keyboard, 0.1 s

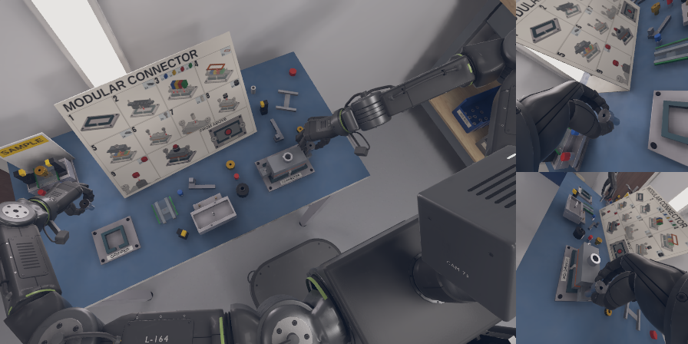R 173 768 364, 0 100 1, -100 0 8, 17, tips 12 25 104, 20 54 105, 5 56 105, -9 36 47, -18 35 43. L -403 795 206, 0 100 0, -30 0 -95, 18, tips 13 -23 104, 20 -54 105, 5 -54 105, -8 -34 53, -17 -33 48. Base. Camera 1711, 4 94 35, 100 -4 0

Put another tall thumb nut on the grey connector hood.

R> x15 L> d16 r12 w4 x15 thumb 0 -2 -1 middle 0 1 -1 little 0 0 -1
